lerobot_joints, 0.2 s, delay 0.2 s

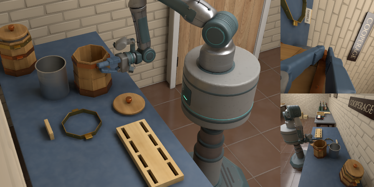R joints 38 64 126 -59 -97 83, 545 -138 188, 94 34 4, -3 -4 100, 10. Torso joints 266. Base. Camera 594 1375 1247, -12 -77 -63, -99 16 -1
{"j1.pos": 38.3, "j2.pos": 63.8, "j3.pos": 126.1, "j4.pos": -59.0, "j5.pos": -97.5, "j6.pos": 83.1, "grip.pos": 11, "t1.pos": 265.7, "forward.pos": 0.0, "left.pos": 0.0, "turn_left.pos": 0.0}

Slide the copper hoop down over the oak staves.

{"j1.pos": 38.2, "j2.pos": 64.8, "j3.pos": 125.5, "j4.pos": -58.8, "j5.pos": -97.2, "j6.pos": 81.1, "grip.pos": 0, "t1.pos": 265.8, "forward.pos": 0.0, "left.pos": 0.0, "turn_left.pos": 0.0}
